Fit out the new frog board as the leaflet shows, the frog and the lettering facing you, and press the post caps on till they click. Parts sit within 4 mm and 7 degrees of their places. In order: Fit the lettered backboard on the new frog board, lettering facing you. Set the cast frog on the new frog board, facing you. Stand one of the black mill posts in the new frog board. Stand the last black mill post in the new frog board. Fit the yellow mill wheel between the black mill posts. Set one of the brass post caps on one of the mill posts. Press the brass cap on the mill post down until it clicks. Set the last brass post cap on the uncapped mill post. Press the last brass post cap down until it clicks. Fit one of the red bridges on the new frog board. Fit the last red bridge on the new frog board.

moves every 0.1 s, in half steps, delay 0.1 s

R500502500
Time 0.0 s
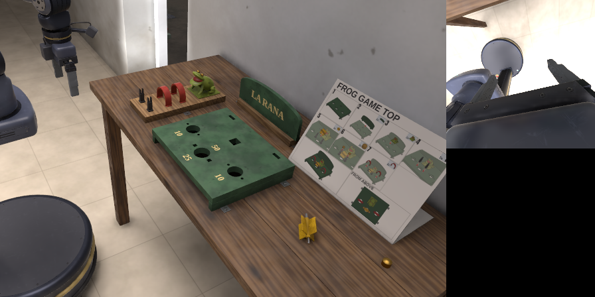C537 R401644497500600500559500419110e329562536

B501498500
B502493500
B505486499
B507478499
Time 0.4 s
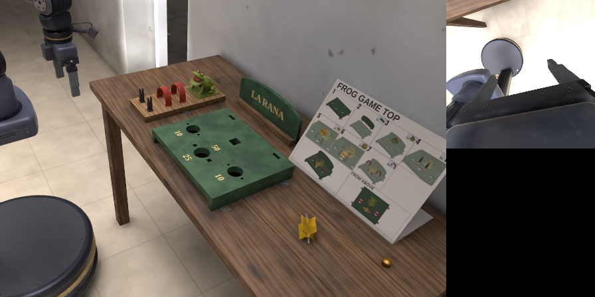C537 R404644495500600500559500419110e332562534

B509471498
B511465498
B514460498
B516454498
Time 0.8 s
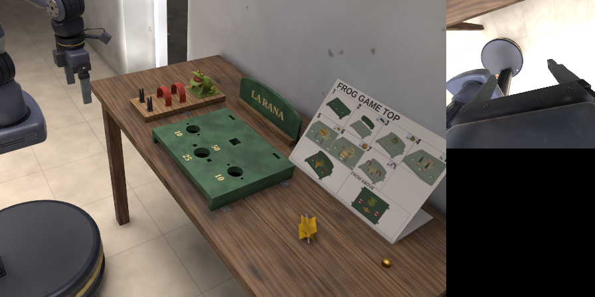C537 R416644486500600500559500419110e344562525

B517448497
B518444497
B519441497
B521436497
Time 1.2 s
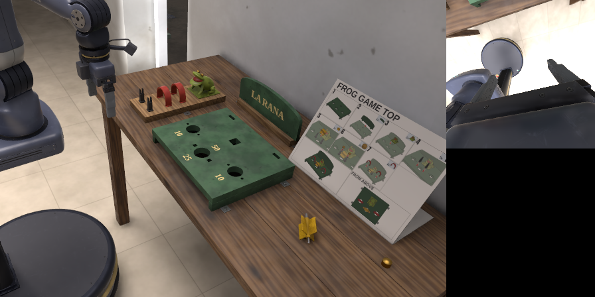C537 R436644470500600500558500418110e365562510

B522434497
B522433496
B523431496
B522432497
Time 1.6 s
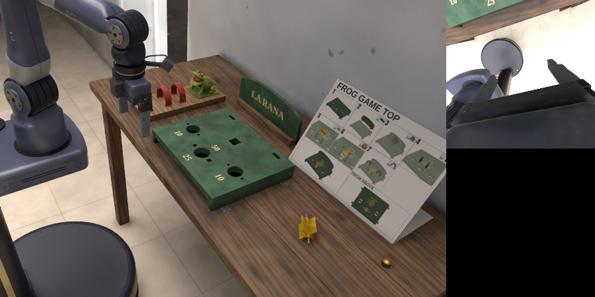C537 R460644451500600500557500418110e390562492

B522432497
B522434496
B522434496
B520438497
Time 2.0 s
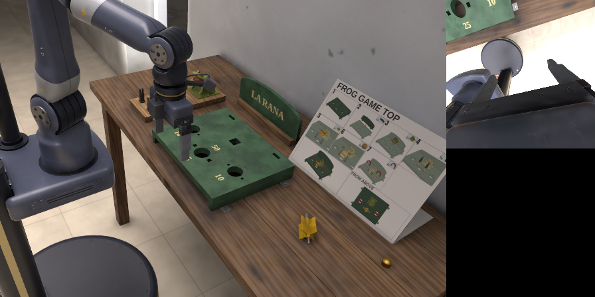C537 R487644430500600500556500417110e414562473

B519441497
B518446497
B516450497
B514456498
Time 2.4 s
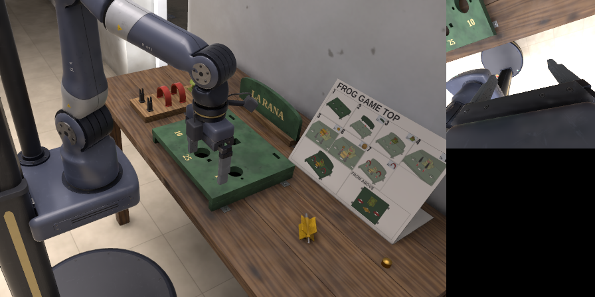C537 R506644414500600500555500417110e434562458

B513462498
B511469499
B508475499
B506482499
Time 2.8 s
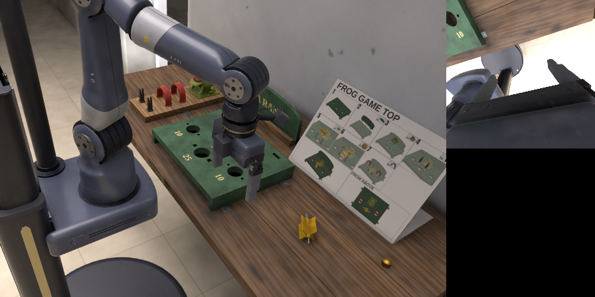C537 R516644406500600500555500417110e446562449

B504489499
hold
hold
hold
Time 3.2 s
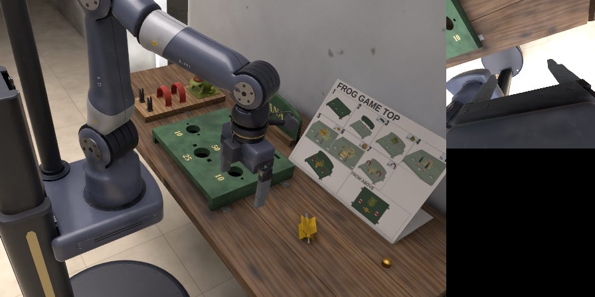C537 R518644404500600500555500416110e448562447

hold
R505504520500488500500
R510508546500476500500
R516512578500468500500
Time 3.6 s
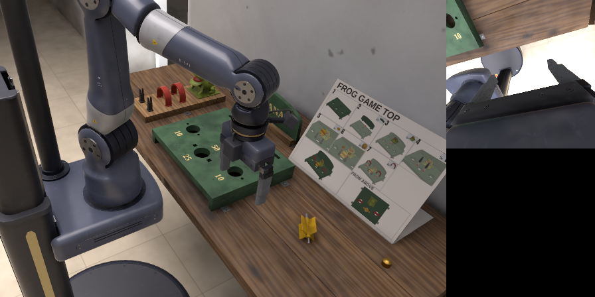C537 R519644409500600500562500421110e447562448

R521514605500464500460
R523514617500466500460
R524516621502468499460
R525516623502468499460
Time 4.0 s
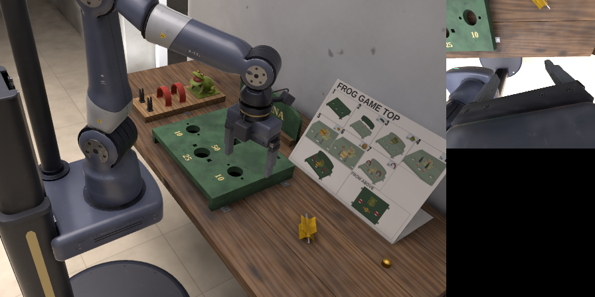C537 R525648436500600500582500442086e445562451

R524516621502470499460
R525518623502470499460
R525518623502472499468
R527518622502472499500
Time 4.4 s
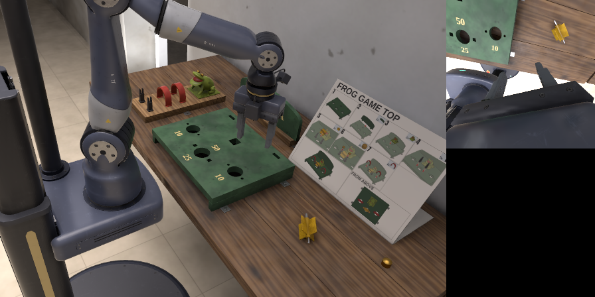C537 R529650459500600499591500459055e450562453

R528518624502472499500
R527518622502472499500
R526518624502472499500
R526520624501472502500
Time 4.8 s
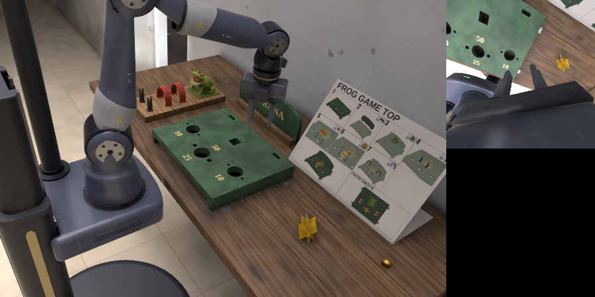C537 R535654486500600499598500479041e460564460

R526520624501472502500
R526520624502472499500
R528520624502472499500
R528522624502472499500
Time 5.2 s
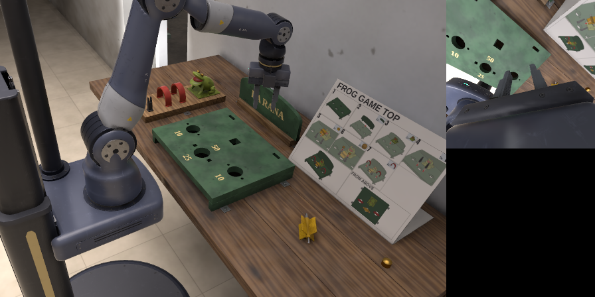C537 R542658516500600499600500503041e472570472

R528524624502470499500
R526522620502470499500
R527524622502470499500
R526526624502470499500
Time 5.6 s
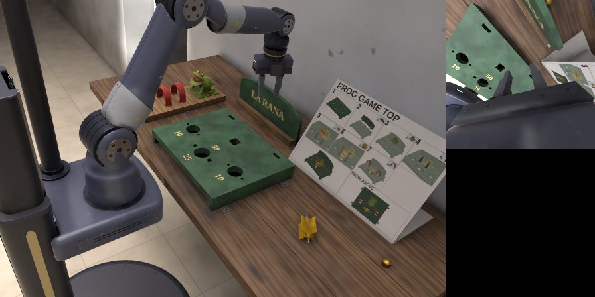C537 R547662539500600499597500523041e483581488

R525528618502468499500
R526532614502466499500
R524536606502466499500
R515538572502472499500
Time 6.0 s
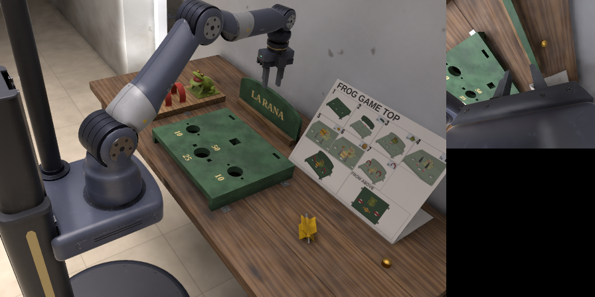C537 R552669563500600499589500546041e491600505

R508536541500478500500
R505522515500488500500
R502508504502496499500
hold
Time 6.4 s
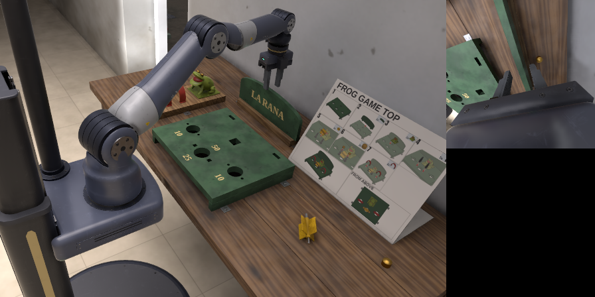C537 R553674569500600499584500555041e494607509

hold
hold
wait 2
R498502496
hold
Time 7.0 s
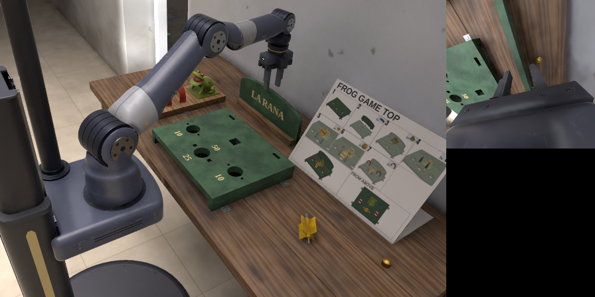C537 R553674568500600500584500555041e493606509

hold
hold
R500520500500500500488
R499540503498498501500
R499552503
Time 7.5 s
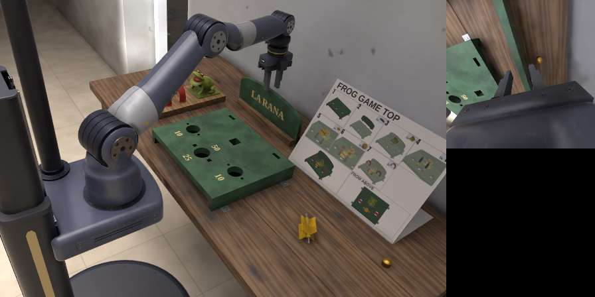C537 R553678569500600499583500555029e494608510

R498550501
R499546498
R500540500
R499526498
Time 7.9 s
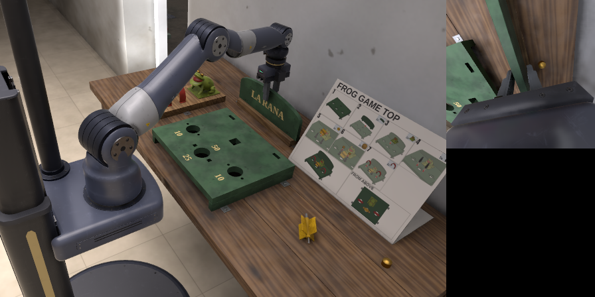C537 R553689569500600499583501555029e495611511

hold
hold
R499500498501500502471
hold
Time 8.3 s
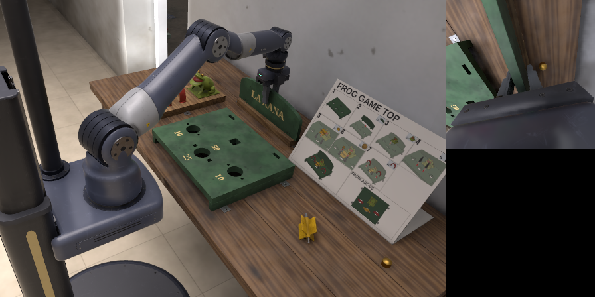C537 R553689569499600499583501555028e495611511

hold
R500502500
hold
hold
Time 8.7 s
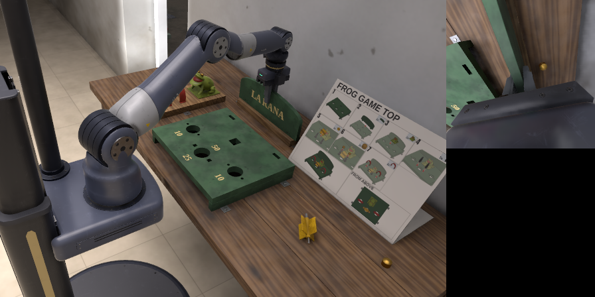C537 R553689569499600499583501555014e495611511

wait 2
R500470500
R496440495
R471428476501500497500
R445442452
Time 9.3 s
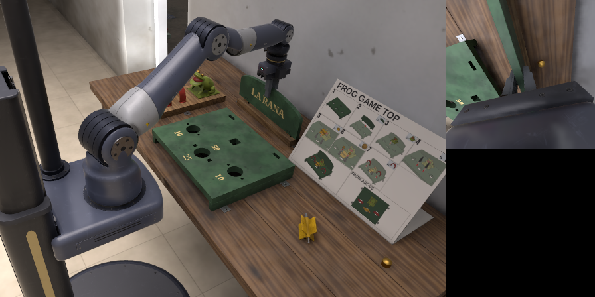C537 R551679567500600500583500555016e492604508

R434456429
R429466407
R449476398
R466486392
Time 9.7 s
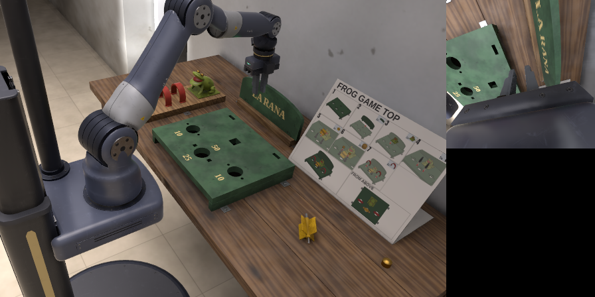C537 R538671550501600500583499555012e481583494

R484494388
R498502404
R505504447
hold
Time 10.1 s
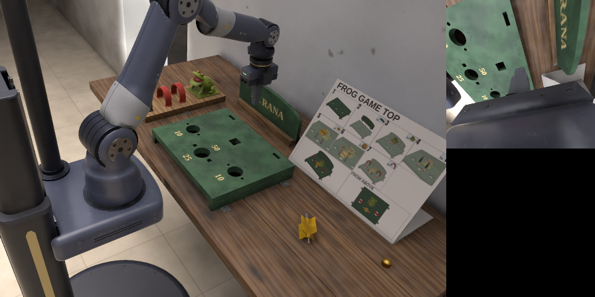C537 R537670532500600500583500555000e476576483

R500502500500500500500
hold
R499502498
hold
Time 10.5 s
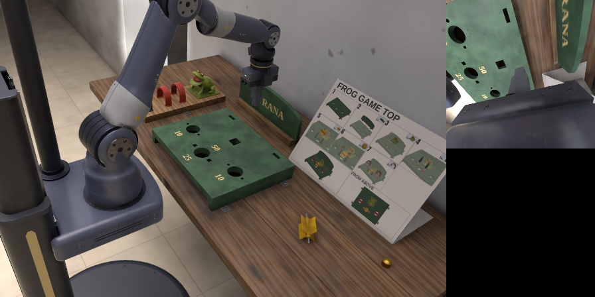C537 R537670532500600500583500555000e476576483

R501502502
R507500516
R515498537
R526496563
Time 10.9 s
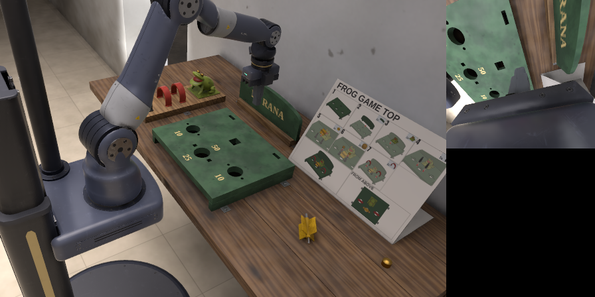C537 R538670536500600500583500555000e478577486

R536496583500500500540
R541498595
R542502597
R540506596
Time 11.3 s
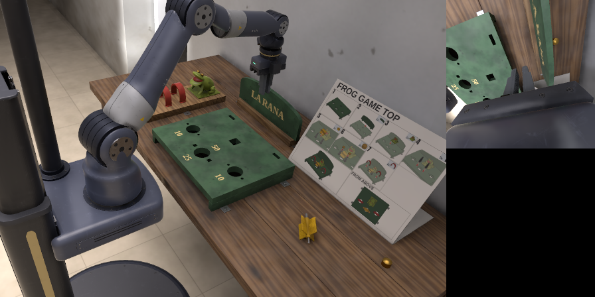C537 R548669558500600500583500555025e487590499

R537510586
R526518561
R515526533
R506518513
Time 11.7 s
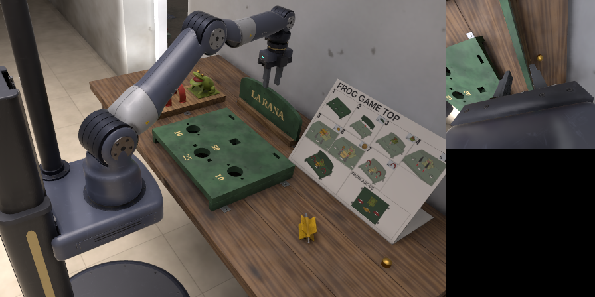C537 R553673569500600500583500555040e493606509

R502508504
hold
hold
R499520498500502500488
R499540498
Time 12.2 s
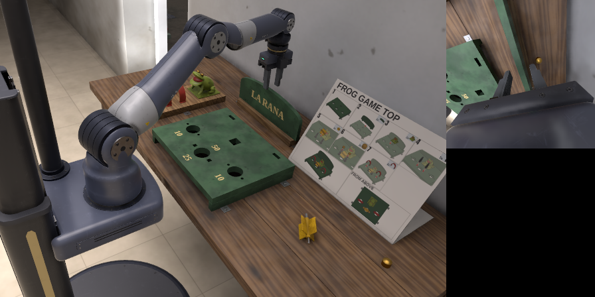C537 R553674569500600500583500555039e494607509

R499550498
R499550498
R499548498
R501540497
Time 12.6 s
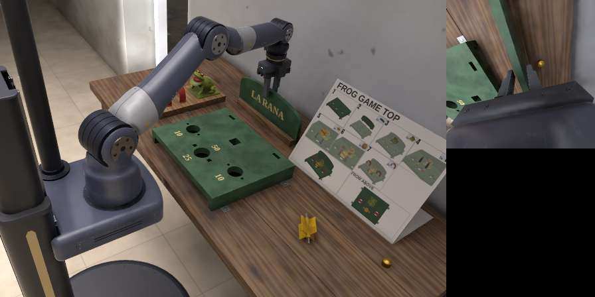C537 R553684569500600500584500554028e494610510

R499524498
R499508498
hold
R499500498500500500472
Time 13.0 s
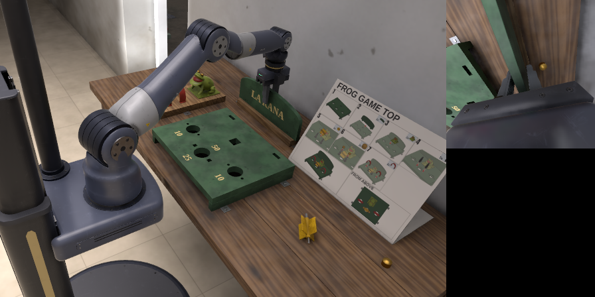C537 R553688569500600500584500554028e495610511

hold
hold
hold
hold
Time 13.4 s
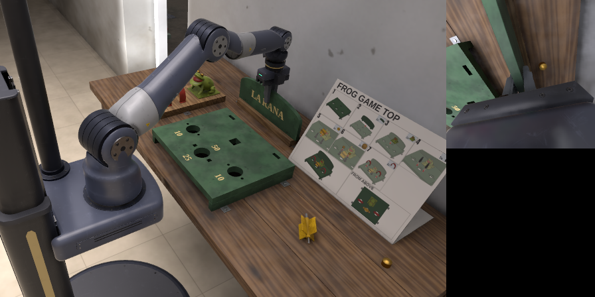C537 R553688569500600500584500555014e495610511

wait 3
R500492500
R500480500
R499472498
R499472498
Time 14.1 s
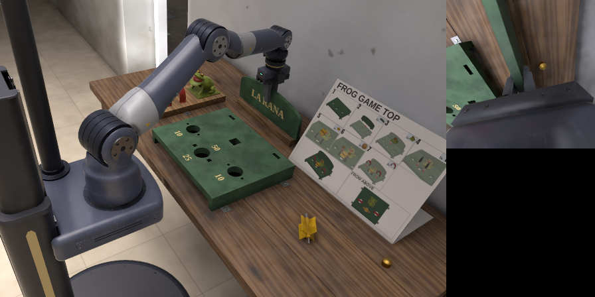C537 R553686569500600500584500554014e494609510

R499472498
R499476498
R499486498
hold
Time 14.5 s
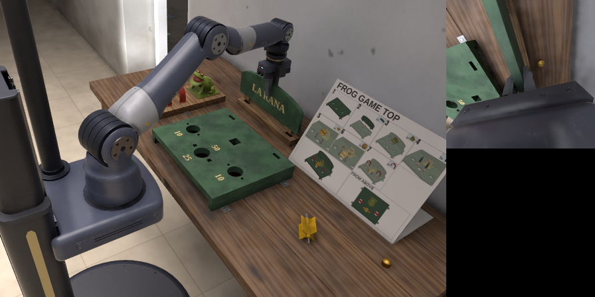C537 R553681569500600500584500554014e494608510

R500498500
hold
hold
R499486498
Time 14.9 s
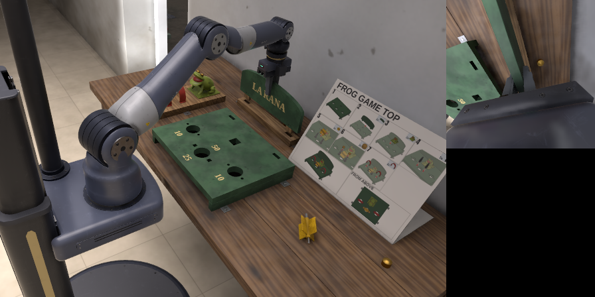C537 R553680569500600500584500554014e494608510

R496472495
R476466480
R452470458
R436470432
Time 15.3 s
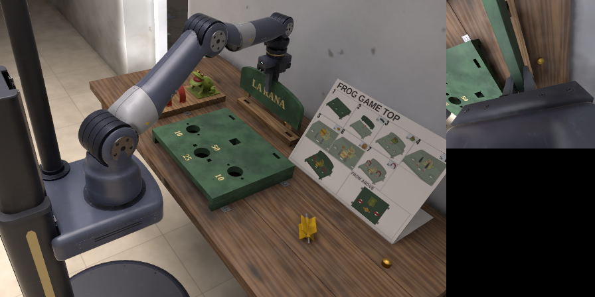C537 R550675567500600500584500554014e490599506

R435474411500498500500
R446480397
R462486388
R482494389
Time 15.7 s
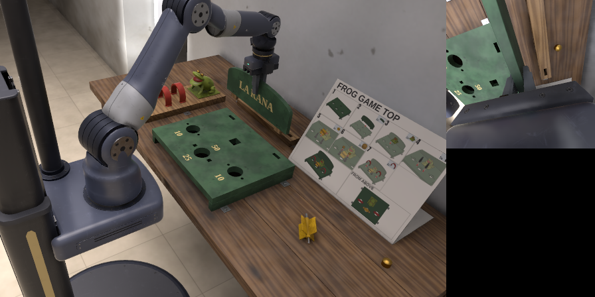C537 R537670548500600500583499555014e478580490

R500502399
R507516429
R506526460
R502520486
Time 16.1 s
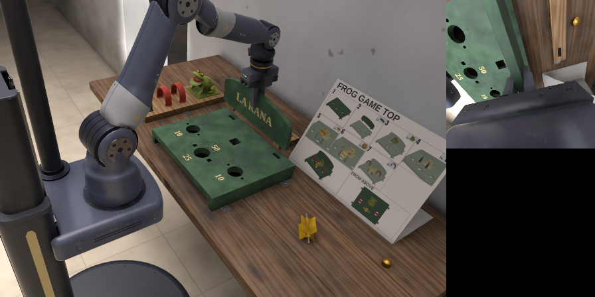C537 R537672529500600500583500555014e477575483

hold
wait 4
R500500500
hold
hold
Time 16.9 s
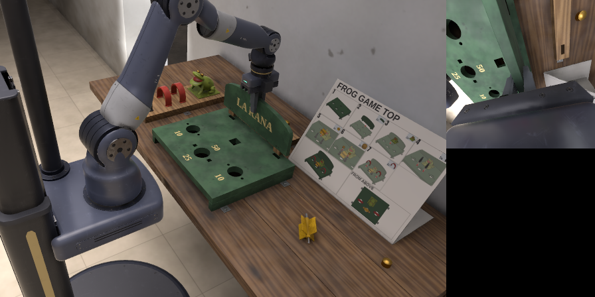C537 R537674529500600500583500555014e477576483

R500510500
R500518500
R500518500
R500512500
R500514500
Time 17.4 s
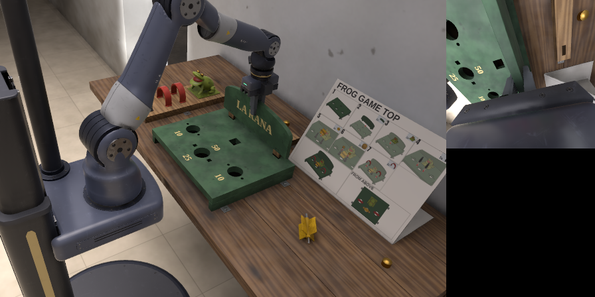C537 R537677529500600500583500555014e478577484

R499518498
R499522498
R499520498
R500512500
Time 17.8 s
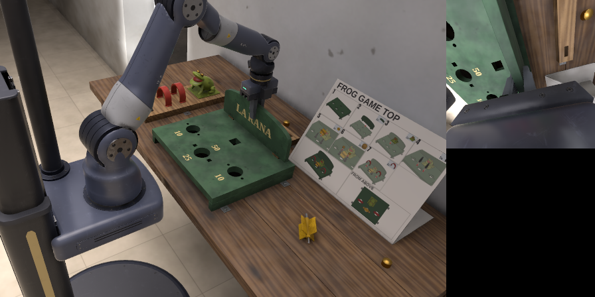C537 R537682529500600500583500555014e480578485

R500504500
hold
hold
R500506500500500500511
hold
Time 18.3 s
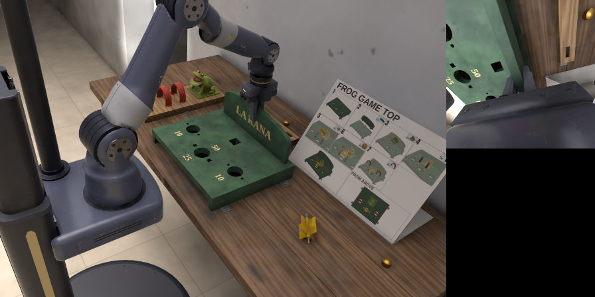C537 R537682529500600500583500555015e480578485

hold
R499500498
R499486498500500500509
R499462498
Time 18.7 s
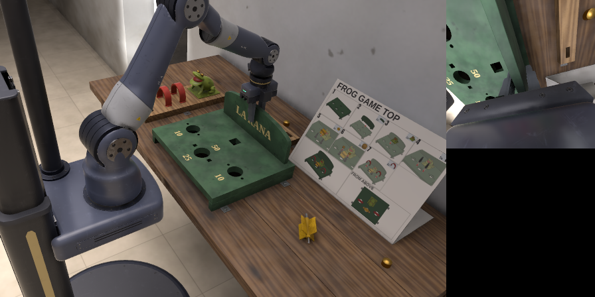C537 R537681529500600500583500555034e480578485

R494438507502510499500
R486420522500524500500
R471422546500538500500
R456438573500550500500
